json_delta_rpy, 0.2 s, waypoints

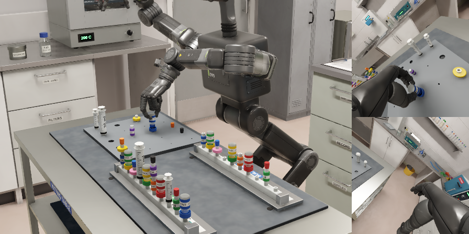R 370 -396 1272, 0 0 -100, 100 0 0, 96, tips 15 -12 123, 21 106 124, 4 106 125, -13 107 122, -28 104 102. L 471 118 939, 2 2 -100, -100 -9 -2, 15, tips 15 -31 124, 24 -62 125, 6 -61 125, -10 -42 56, -22 -42 51. Base. Camera 1241 1654 1534, -46 -82 -33, -87 50 -2

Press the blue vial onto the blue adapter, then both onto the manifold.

{"right": {"position": {"x": 0.0, "y": 0.2, "z": 0.1}, "rotation": {"roll": -0.1, "pitch": 0.0, "yaw": 0.0}}, "left": {"position": {"x": 0.0, "y": 0.4, "z": -9.3}, "grip": 0.01, "thumb": {"thumb_x": 1.9, "thumb_y": -19.0, "thumb_z": -6.7}, "index": {"index_x": -1.3, "index_y": 9.8, "index_z": -3.7}, "middle": {"middle_x": -0.3, "middle_y": 10.8, "middle_z": -4.9}, "ring": {"ring_x": 0.1, "ring_y": 0.9, "ring_z": 0.7}, "little": {"little_x": 0.3, "little_y": 0.0, "little_z": -0.1}}, "base": {"forward": -0.2, "left": -0.3, "turn_left": 0.0}}
